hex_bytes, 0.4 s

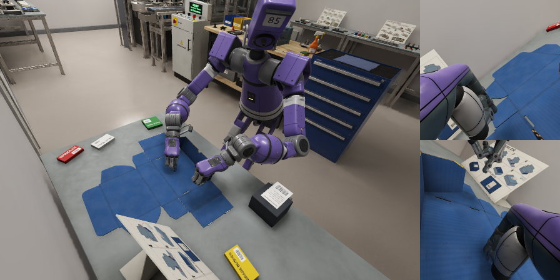R -93 725 659, 1 95 -31, 4 -31 -95, 0, tips 21 44 81, 17 49 125, 6 43 75, -10 40 66. L 12 633 515, -31 95 -11, 84 32 43, 0, tips 21 -44 80, 18 -48 124, 6 -44 74, -10 -40 67. Base. Camera 739, 6 63 77, 100 -10 0

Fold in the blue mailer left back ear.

800800800800800800FFF8008008008077F57FE8008008008008008005586B8AF182E78D5D8FFF800800800800800800800800800800800800800800800
